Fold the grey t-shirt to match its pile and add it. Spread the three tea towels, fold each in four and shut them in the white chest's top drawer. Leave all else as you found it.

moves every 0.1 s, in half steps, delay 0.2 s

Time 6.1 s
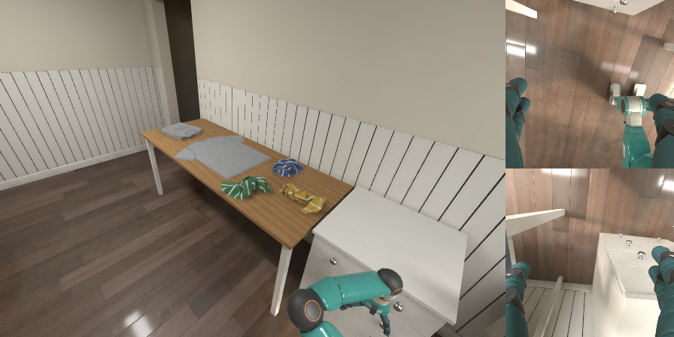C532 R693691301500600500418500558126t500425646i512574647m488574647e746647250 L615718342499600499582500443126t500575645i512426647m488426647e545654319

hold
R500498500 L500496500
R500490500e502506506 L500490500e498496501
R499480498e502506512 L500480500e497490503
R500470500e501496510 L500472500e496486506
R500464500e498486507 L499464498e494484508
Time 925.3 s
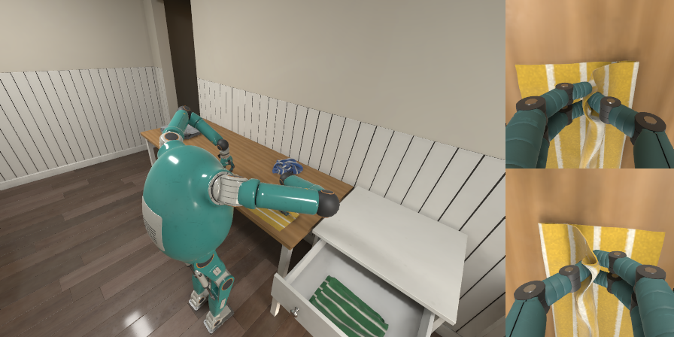C532 R557705466514598514438520424000t500494643i512508645m488507645e572623390 L469705551514598514573480566000t500506643i512494644m488493645e401606564

R496530496 L497530497
R499518499 L499520499
R500508500501500499500
hold
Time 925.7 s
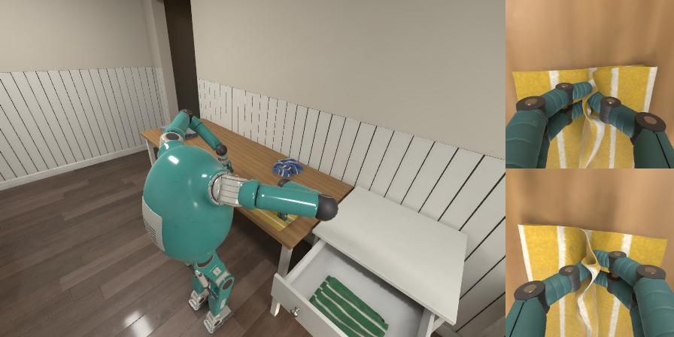C532 R556712465514598515439520423000t500494643i512508645m488507645e572628390 L467713550514598515573480565000t500506643i512494644m488493645e402612565

hold
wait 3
R500496500 L500496500
hold
hold
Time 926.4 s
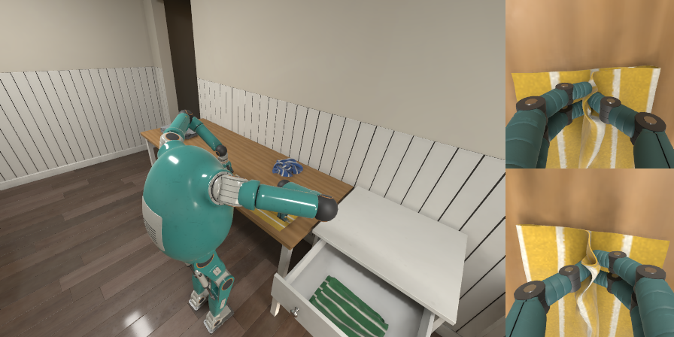C532 R556713465514598515440521423000t500494643i512508645m488507645e571628389 L467713550514598515573480565000t500506643i512494644m488493645e402612565

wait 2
E500502
E500515
E500536
E500549
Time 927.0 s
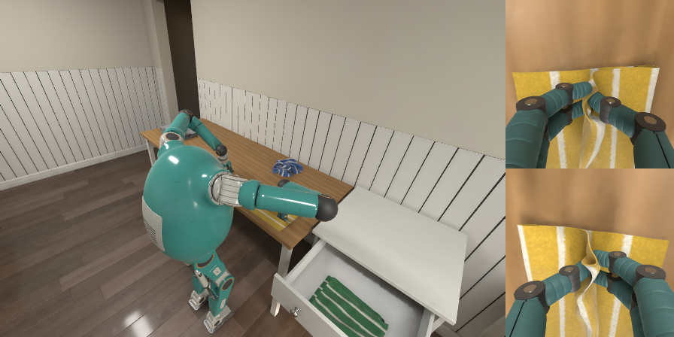C532 R556712465514598515440521423000t500494643i512508645m488507645e571628389 L467712550514598515573480565000t500506643i512494644m488493645e402612565

E500544
hold
hold
hold
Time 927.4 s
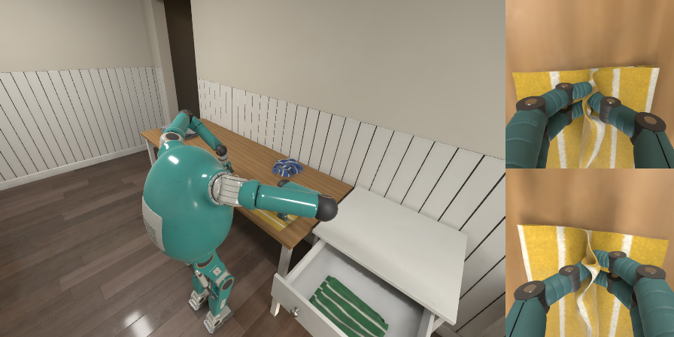C532 R556712465514598515440521423000t500494643i512508645m488507645e571628389 L467712550514598515573480565000t500506643i512494644m488493645e402612565

hold
hold
hold
R500500500500502500500e501494504
R497500497501512501500t500505498i500494498m500494498 L499500499497492500500t500494498i500504499m500505498
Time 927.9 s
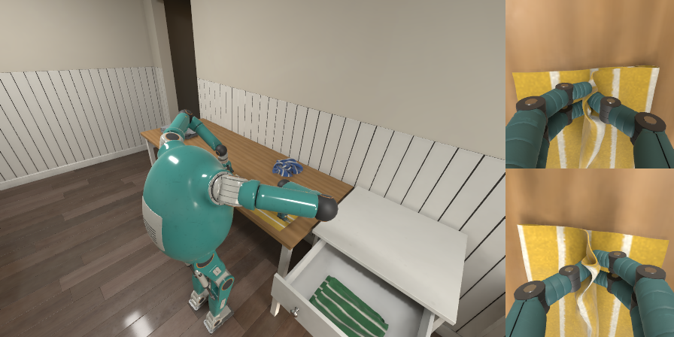C532 R556712465514598515440521423000t500494643i512508645m488507645e571628389 L467712550514598515573480565000t500506643i512494644m488493645e402612565

R496500496501520501500t500500501i500498500m500499500 L497500497496486501500t500495498e506496500
R496502496499514504500t500495502i500502501m500503501 L496502496493490504500t500498499i500501500m500503499
R496504496494504508500t500492502i500505501m500506501 L497502494491496506500t500504501i500496501m500498501
R496502496491500508500t500491502i500506501m500507501 L497504494494500506500t500507502i500493501m500495501
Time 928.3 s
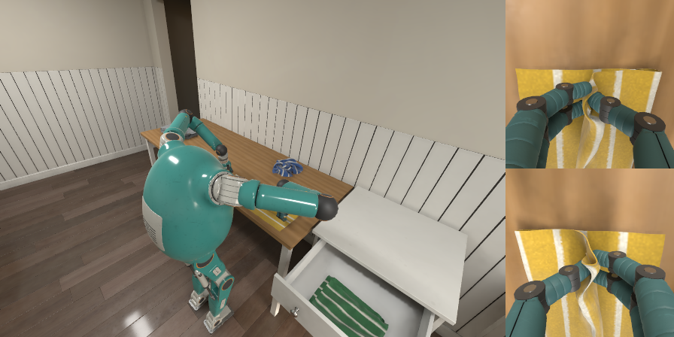C532 R555712464514598514432520429000t500493644i512509646m488508646e572628390 L467712549512598513569483570000t500506643i512494645m488493645e403612565

R494502497493500507500 L497504497496500504500t500509502i500492501m500493501
R496504496493500507500 L496504499496500504500i500494501m500494501
R496504496493500507500t500497500i500503500m500503500 L496502496494500506500t500505501i500495501m500495501
R496502496491500508500 L494502494491500508500
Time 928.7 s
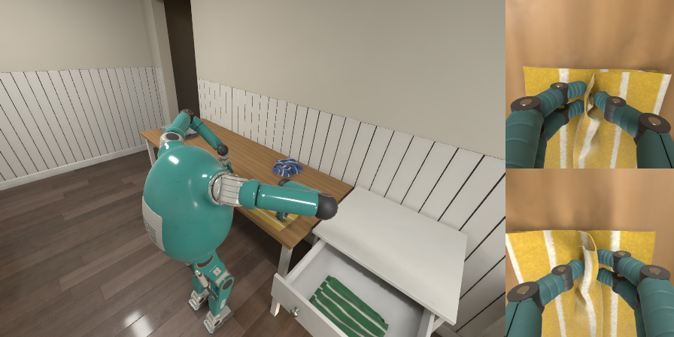C532 R554713463509599509431513429012t500485646i512514647m488514647e572628391 L466713548509599509569487571009t500514645i512487646m488488646e404612565

R493502493490500510500t500497500i500504500m500504500 L493502493490500510500t500504500i500496500m500496500
R493502493490500510500 L493502493490500510500
R493502493490500510500t500496500i500504500m500504500 L494502491490500510500t500503500i500497500m500497500
R492502491491500508500 L494502491491500508500t500503500i500497500m500497500
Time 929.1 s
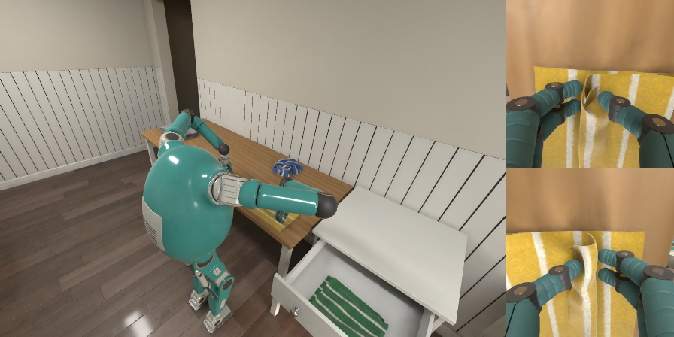C532 R552714461502600501431502428019t500481646i512518647m488518647e572628393 L464714547502600502570498572019t500519646i512483647m488483647e405612565

R492502491491500508500t500497500i500503500m500503500 L492502491491500508500t500504500i500496500m500496500
R492502491493500507500t500497500i500503500m500503500 L492502491493500507500
R492502491493500507500t500498500i500502500 L492502491494500506500
R490502490494500506500 L490502490494500506500
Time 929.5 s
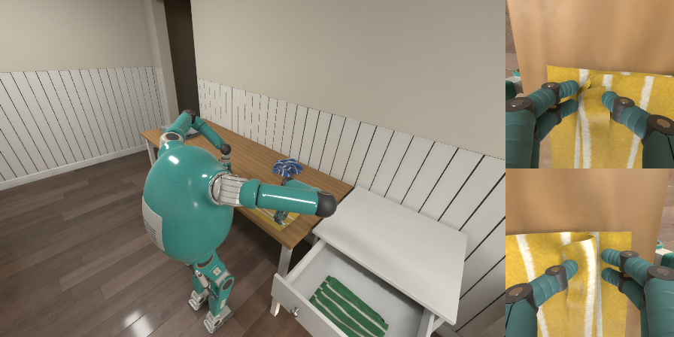C532 R550714459496600495431493428026t500478646i512521647m488521647e572628394 L463714545496600496569506572027t500523646i512479647m488479647e407612565

R490502490496500504500 L489502488496500504500i500499500m500499500
R489502488497500503500 L489502488497500503500
R489502488497500503500 L487502490497500503500
R489502488496500504500 L487502490496500504500
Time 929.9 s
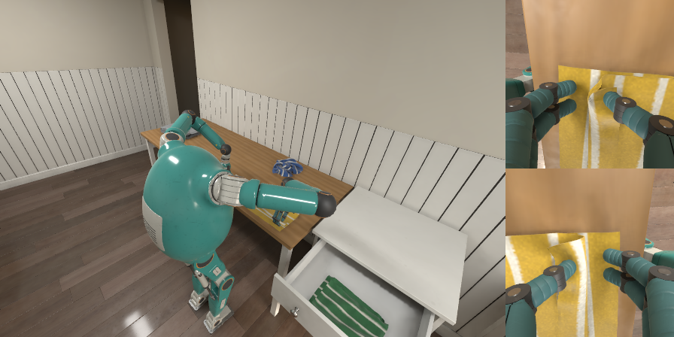C532 R548714457492599492431489428029t500477646i512522647m488522647e572629394 L460714542493599492569511571029t500524646i512478647m488478647e406613565

R489502488t500499500i500501500m500501500 L489502488496500504500e504496499
R487502487497500503500 L489502488496500504500
R487500487497500503500 L489502488
R487502487497502503500 L487502487497500503500
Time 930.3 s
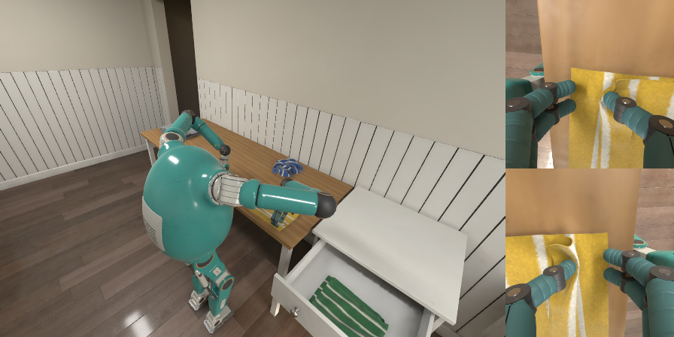C532 R546715454490599489431485429030t500476646i512523647m488523647e572629393 L458715540490599490569515571029t500524646i512477647m488478647e406612565

R489500488 L487500487
R487500487499500501500 L487500487
R487500487 L487502487
R487500487 L486502486
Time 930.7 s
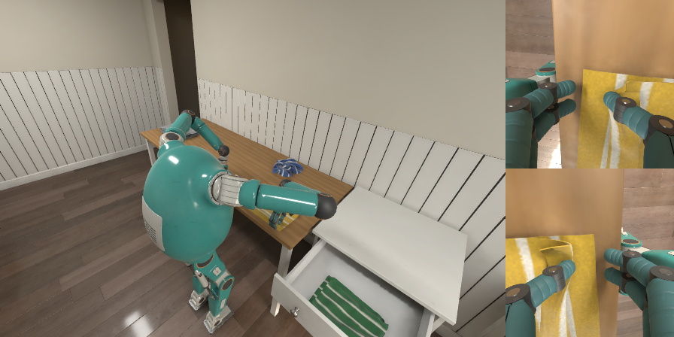C532 R543715452489599488431484429031t500476646i512523647m488523647e572629392 L455715537489599488569516571029t500524646i512477647m488478647e406612565

R487500487499500501500 L487500487499500501500
R487500487 L487500487
R487502487 L487500487
R487502487 L487500487
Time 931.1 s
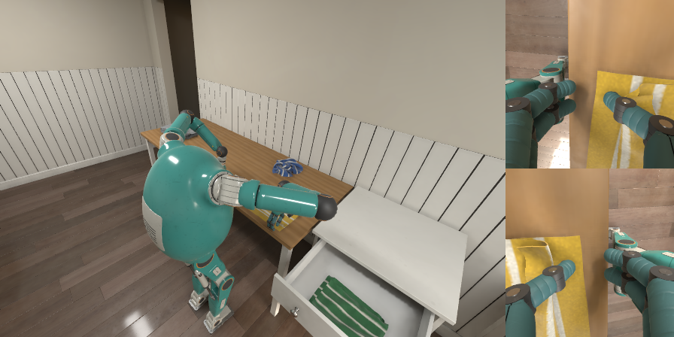C532 R540715449488598487431482430031t500476646i512523647m488523647e572629391 L452715534488599488569517571029t500524646i512477647m488478647e404612565

R487498487 L487500487
R489490488501500499500 L489492488
R490484490503500497500 L490484490503500497500
R492482491504500496500 L492480491506500494500
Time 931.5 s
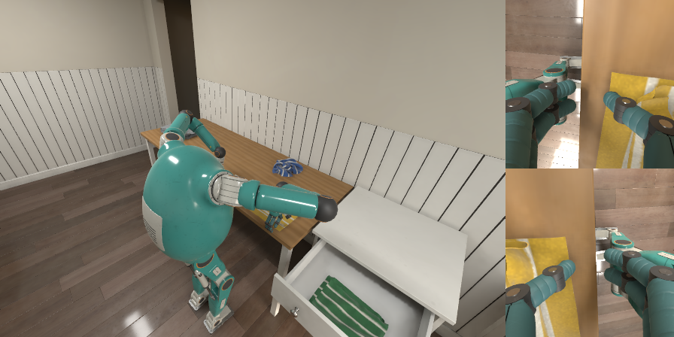C532 R538714446488599488431483429031t500476646i512523647m488523647e571628389 L449714531488599488569517571029t500524646i512477647m488478647e402612565

R492482491504500496500 L492482491504500496500
R494488497503500497500 L496488496503500497500
hold
R500500500 L500500500
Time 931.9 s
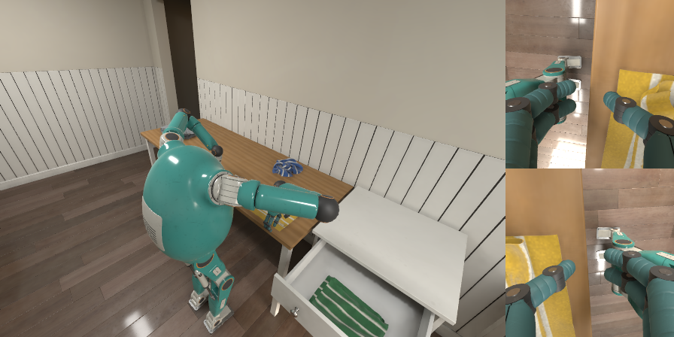C532 R536711444491599490431487429031t500476646i512523647m488523647e571626386 L448711530491599491569512571029t500524646i512477647m488478647e399610564

hold
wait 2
R505492511503500497500t500501500i500499500m500499500 L513492504503500497500
R511484526507500493500 L527484510506500494500t500499500i500501500m500501500
R516478543512500489500t500505499i500497499m500497499 L542478518510500490500e518484499
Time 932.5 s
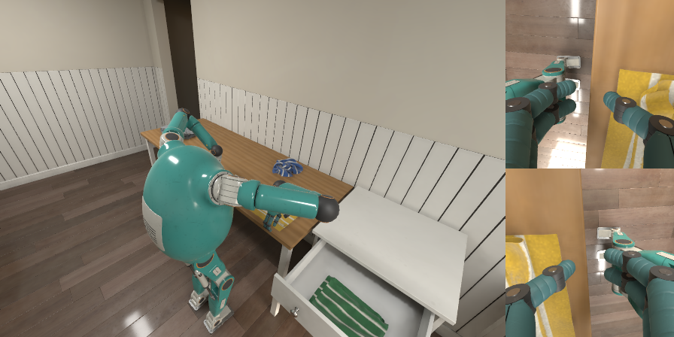C532 R536711444491599490431487429031t500476646i512523647m488523647e571626386 L448711530491599491569512571029t500524646i512477647m488478647e399610564

R520480553513500487500t500501500i500499500m500499500 L552478522512500489500e527484499
R523486558509498492500m500499500e505496537 L559486521509500492500i500501500
R524494563506500494500t500501500 L562494521504500496500t500499500m500501500
R523500564t500499500i500499500 L565500524
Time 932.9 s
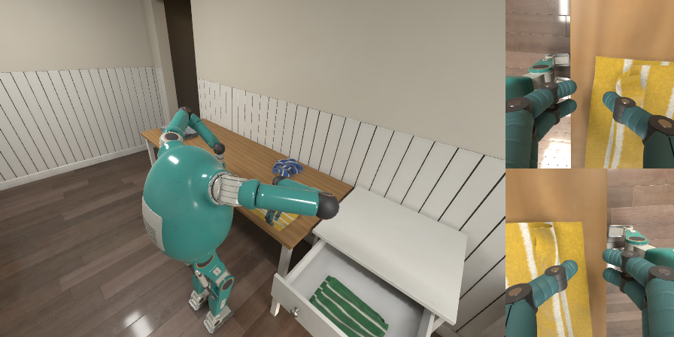C532 R540706454499600498430498428026t500478645i512521646m488522646e572625392 L458706534498600498570502572027t500523646i512478647m488478647e405607564

R522504563t500501500 L563504522i500501500m500501500
R520506564m500499500 L565506521
R520506564 L563506519
R515506550 L549508516
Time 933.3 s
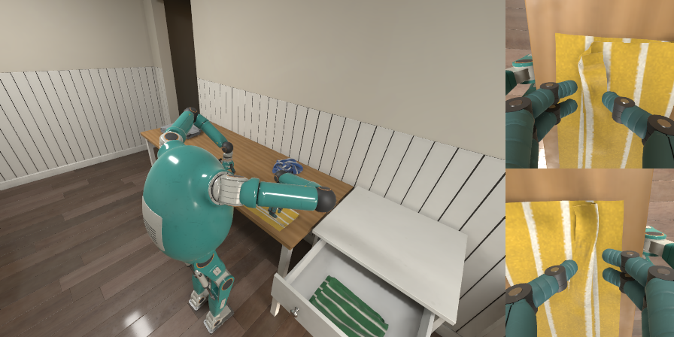C532 R544706466500600500430500428026t500478645i512521647m488521647e572627400 L470706538499600499570501572026t500522645i512479647m488479647e412608564

R509506533t500499500 L532506510
R504504516 L515502505
L506500500
hold
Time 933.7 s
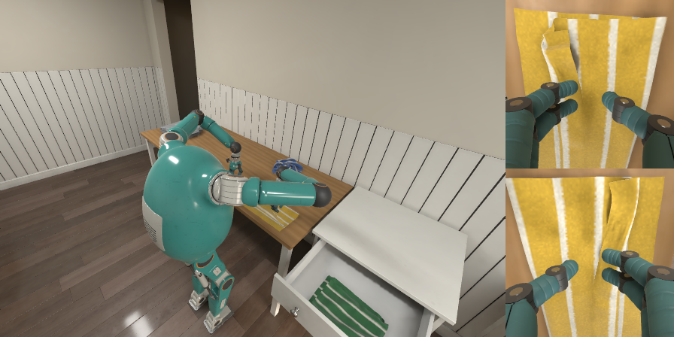C532 R548708477500600500430500428025t500479645i512521647m488521646e572629409 L481708542499600499570501572025t500522645i512479647m488479647e421611564

hold
R504512501 L501510504
R507522504 L501520507501500499500
R504526504 L503526506
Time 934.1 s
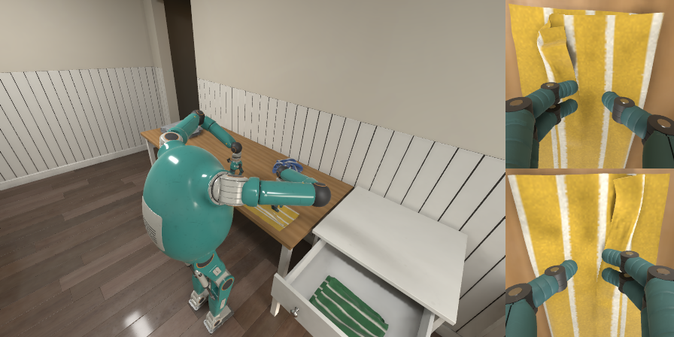C532 R548708478500600500430500428026t500478646i512521647m488521646e572630409 L482708542499600500570501572025t500522645i512479647m488479647e421612563

R503524503500498500500 L504526504
R503524500 L503524503e510510499
R501522501 L499522501e507508499
R500514500 L500514500e503506500
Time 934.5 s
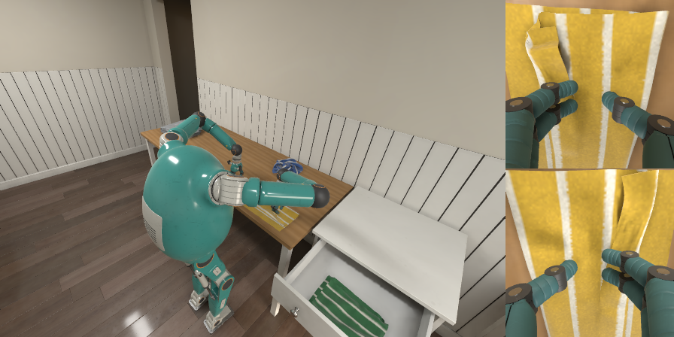C532 R549714479500600500431500428026t500478646i512521647m488521646e571633410 L483714543500600500570500572025t500522645i512479647m488479647e423615563

R500506500 Le501504501
hold
hold
hold
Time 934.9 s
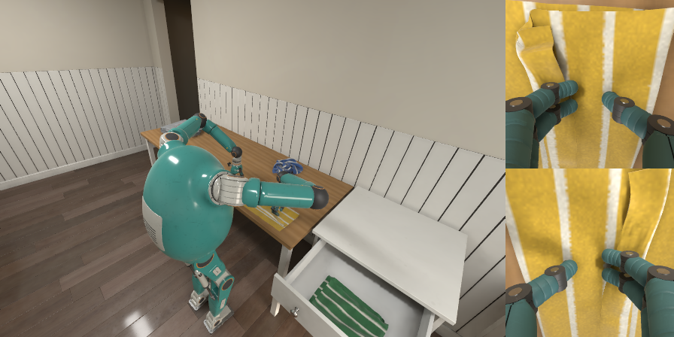C532 R549716479500600500431500428026t500478646i512521647m488521646e571634411 L483716543500600500570500572025t500522645i512479647m488479647e424616564

R500502500 L500502500
R500506500 L500506500
R500506500 L500508500
R500506500 L500506500
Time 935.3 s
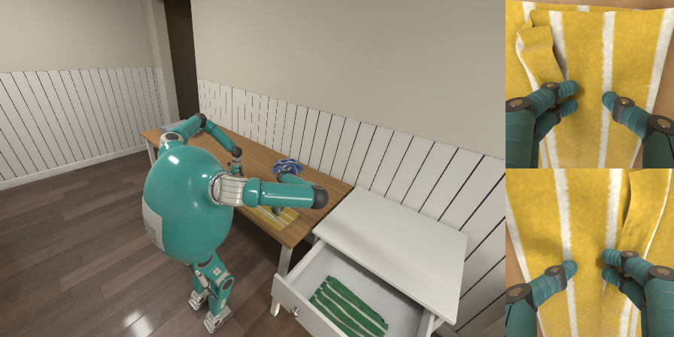C532 R549716479500600500431500428026t500478646i512521647m488521646e571634411 L483716543500600500570500572025t500522645i512479647m488479647e424616564

R500506500 L500504500
L500506500
R500506500
Rt500501500
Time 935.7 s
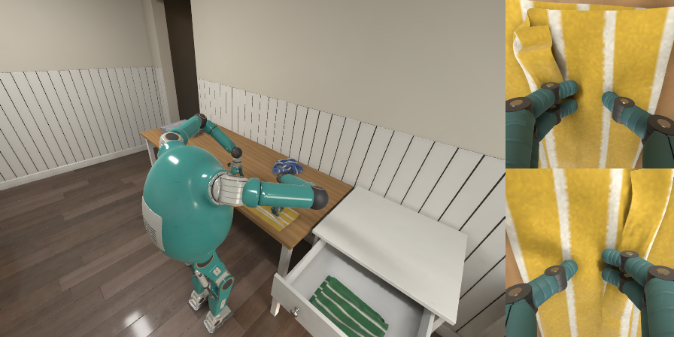C532 R549717479500600500431500428026t500478645i512521646m488520646e571635411 L483717543500600500570500572025t500522645i512480646m488480647e424617563

hold
Li500499501m500499500
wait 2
R499506499t500497500i500503500m500504501 L500504500t500502500i500495501m500495501
R497504497499502501500i500504500m500505501 L499504499i500494501
R496504496497502503500t500494500i500507501m500508501 L497504497499498499500t500505500i500491501m500491501
R496502496t500494501i500507501m500509501 L496502496497498500500i500491501m500491501
R494502494499500501500t500491501i500509501m500511501 L493504496499500501500t500506500i500488501m500489501
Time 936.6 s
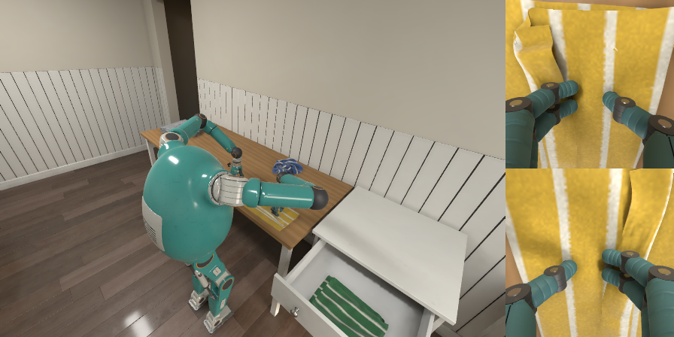C532 R549717479500600500430499428028t500477645i512522646m488521646e571635411 L483717543500600500570500572028t500524646i512479646m488479646e424617564

R496504493i500508500m500510500 L493504496t500506500i500489501m500490501
R497504494t500490500i500509500m500510500 L493502496t500509500i500487501m500488500
R496502496t500491500m500508500 L494504494t500509501i500489501
R496504496t500489500i500508500m500508500 L496504496t500511500i500488500m500489500
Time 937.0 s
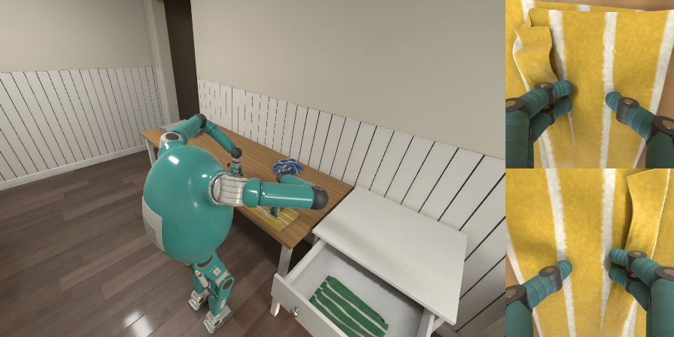C532 R548717478499600499430499428043t500471645i512530647m488531647e571635410 L482717542499600499569501572039t500527645i512472646m488471646e423617564

R496504496 L496504496i500489501
R496502496t500490500i500506500m500507500 L494504497t500512500i500487500m500492500
R496502496 L494504497t500511501i500489501
R496504496t500492500i500506500m500507500 L494504494t500511500i500488500m500493500
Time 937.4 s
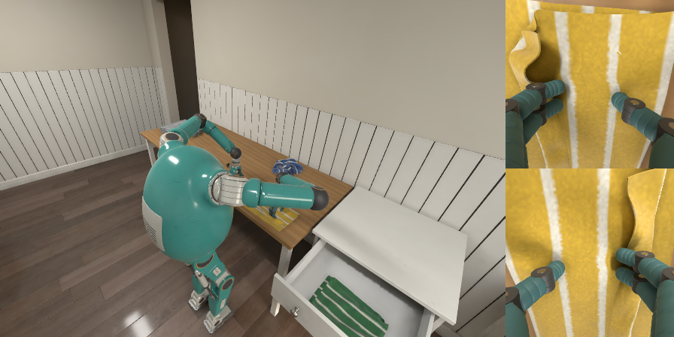C532 R547717477499600499430498428058t500462645i512537647m488537646e571635410 L481717541499600499569501572053t500534645i512465646m488462646e423617564

R496504496t500497500i500502500m500503500 L494506494t500505500m500496500
R496504496t500497500i500503500m500503500 L494506494t500502500i500490500m500495500
R494504494t500500501i500501500m500501500 L494504494t500496501i500500501m500501501
R494504494i500503500 L493504496t500497501i500500501
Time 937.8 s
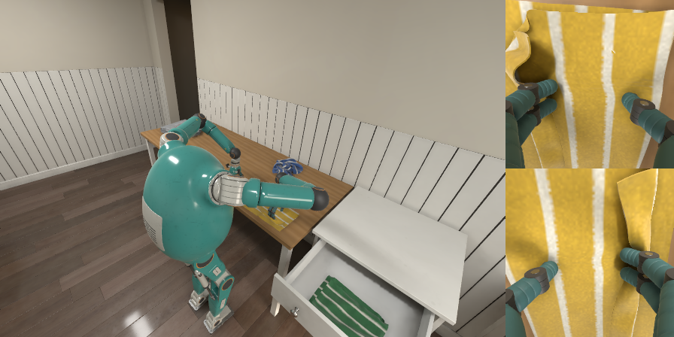C532 R546717476499600499430498428068t500456645i512540646m488542646e571635409 L480717540499600499569501572071t500544645i512457646m488456646e423617564

R494504494 L493504496t500499500
R494504494t500501500m500502500 L493506496t500502500m500501500
Ri500503501
Rm500503501 Lt500502500
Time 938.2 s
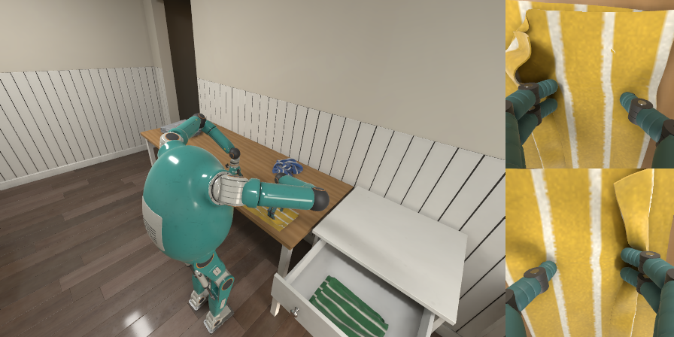C532 R545717475499600499430499428069t500455646i512542646m488541646e572635409 L479717539499600499569501572067t500542646i512459646m488457647e422616564

hold
Rt500501500 Li500496500
Ri500502500 Lt500501500m500498500
Rt500498500i500505500m500505500 Lt500503499i500493500m500496500
R497504497499500501500 L496504499499500501500t500504500i500493501
R496504496t500495500i500508499m500508499 L493504496t500507500i500490501m500493500
